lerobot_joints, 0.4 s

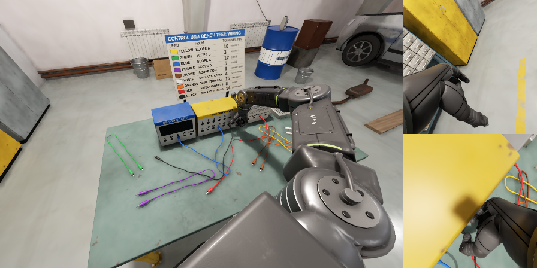R joints 90 67 -119 60 104 -61 95, 501 -538 57, 18 55 -81, -17 -80 -58, 12, tips 13 22 90, 14 57 92, 5 37 56, -8 35 48, -18 34 44. L joints 101 110 -104 125 58 -62 53, 379 490 187, 3 -5 -100, -86 -50 0, 49, tips 13 3 105, 13 -81 105, 5 -37 62, -8 -33 56, -18 -33 50. Torso joints 732. Base. Head -35 46. Camera 119 -46 604, 57 -40 -72, -57 -82 0
{"right_j1.pos": 89.5, "right_j2.pos": 66.7, "right_j3.pos": -119.5, "right_j4.pos": 60.4, "right_j5.pos": 103.8, "right_j6.pos": -61.4, "right_j7.pos": 94.9, "right_grip.pos": 15, "right_thumb_x.pos": 13.0, "right_thumb_y.pos": 22.4, "right_thumb_z.pos": 90.2, "right_index_x.pos": 14.2, "right_index_y.pos": 56.9, "right_index_z.pos": 91.6, "right_middle_x.pos": 5.4, "right_middle_y.pos": 36.8, "right_middle_z.pos": 55.5, "right_ring_x.pos": -8.0, "right_ring_y.pos": 35.2, "right_ring_z.pos": 47.6, "right_little_x.pos": -18.0, "right_little_y.pos": 33.6, "right_little_z.pos": 44.1, "left_j1.pos": 101.2, "left_j2.pos": 110.4, "left_j3.pos": -104.2, "left_j4.pos": 124.8, "left_j5.pos": 58.0, "left_j6.pos": -62.0, "left_j7.pos": 53.3, "left_grip.pos": 61, "left_thumb_x.pos": 12.8, "left_thumb_y.pos": 2.8, "left_thumb_z.pos": 104.6, "left_index_x.pos": 12.8, "left_index_y.pos": -81.5, "left_index_z.pos": 105.4, "left_middle_x.pos": 4.7, "left_middle_y.pos": -36.7, "left_middle_z.pos": 62.2, "left_ring_x.pos": -8.4, "left_ring_y.pos": -33.3, "left_ring_z.pos": 55.5, "left_little_x.pos": -17.9, "left_little_y.pos": -32.7, "left_little_z.pos": 49.8, "t1.pos": 732.4, "forward.pos": 0.0, "left.pos": 0.0, "turn_left.pos": 0.0, "pan.pos": -35.1, "tilt.pos": 46.0}

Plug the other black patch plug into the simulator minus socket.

{"right_j1.pos": 97.0, "right_j2.pos": 80.8, "right_j3.pos": -116.2, "right_j4.pos": 73.5, "right_j5.pos": 98.3, "right_j6.pos": -69.9, "right_j7.pos": 72.5, "right_grip.pos": 17, "right_thumb_x.pos": 14.0, "right_thumb_y.pos": 21.2, "right_thumb_z.pos": 90.8, "right_index_x.pos": 14.3, "right_index_y.pos": 57.9, "right_index_z.pos": 91.8, "right_middle_x.pos": 5.4, "right_middle_y.pos": 36.3, "right_middle_z.pos": 60.9, "right_ring_x.pos": -8.0, "right_ring_y.pos": 34.0, "right_ring_z.pos": 54.3, "right_little_x.pos": -18.3, "right_little_y.pos": 33.1, "right_little_z.pos": 46.7, "left_j1.pos": 101.2, "left_j2.pos": 110.3, "left_j3.pos": -104.2, "left_j4.pos": 124.7, "left_j5.pos": 58.0, "left_j6.pos": -62.0, "left_j7.pos": 53.4, "left_grip.pos": 61, "left_thumb_x.pos": 12.7, "left_thumb_y.pos": 2.8, "left_thumb_z.pos": 104.6, "left_index_x.pos": 12.9, "left_index_y.pos": -81.4, "left_index_z.pos": 105.4, "left_middle_x.pos": 4.4, "left_middle_y.pos": -36.3, "left_middle_z.pos": 62.6, "left_ring_x.pos": -8.4, "left_ring_y.pos": -33.4, "left_ring_z.pos": 55.7, "left_little_x.pos": -17.4, "left_little_y.pos": -32.7, "left_little_z.pos": 49.8, "t1.pos": 732.3, "forward.pos": -0.1, "left.pos": 0.0, "turn_left.pos": 0.0, "pan.pos": -35.0, "tilt.pos": 46.0}
